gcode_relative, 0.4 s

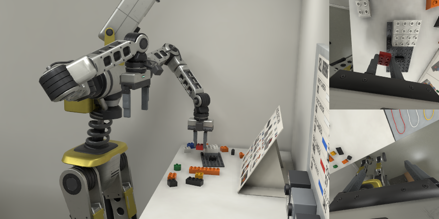R 270 -240 370, 0 0 -100, 0 -100 0, 110. L 249 435 72, -1 0 -100, 99 17 -1, 31. Base. Camera 934 -1533 687, -39 89 -21, 91 40 1

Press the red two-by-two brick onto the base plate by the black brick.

T2 G91 G1 X57.7 Y-22.1 Z-11.0 A0.0 B0.0 C10.4 S19.5
